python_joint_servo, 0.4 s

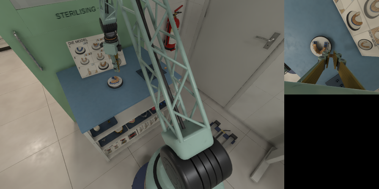R joints 10 45 98 -1 37 -53, 831 -151 106, 1 -1 -100, 69 -72 1, 14. Torso joints 156. Base. Camera 42 165 761, 52 -38 -77, -58 -81 0
arm.servo_j([0.182, 0.788, 1.702, -0.018, 0.644, -0.929])
arm.gripper.move(0.014)
torso.move(0.156)
base.move(0.000, 0.000, 0.000)

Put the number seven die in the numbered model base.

arm.servo_j([0.125, 0.794, 1.711, -0.002, 0.636, -0.790])
arm.gripper.move(0.008)
